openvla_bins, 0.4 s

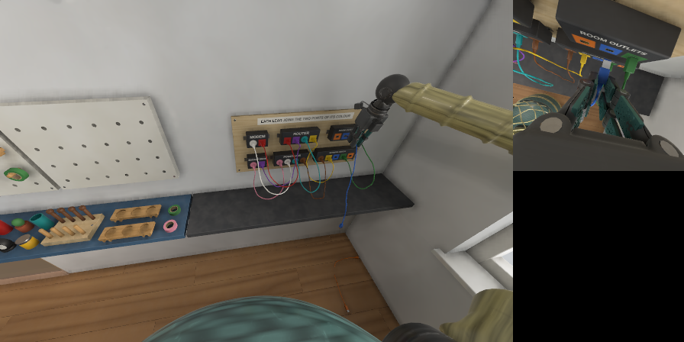R 425 -132 739, -4 56 83, 99 -10 11, 14. Base. Camera 1433, 0 -76 -65

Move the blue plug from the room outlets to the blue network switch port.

136 135 102 141 129 130 0 128 128 128
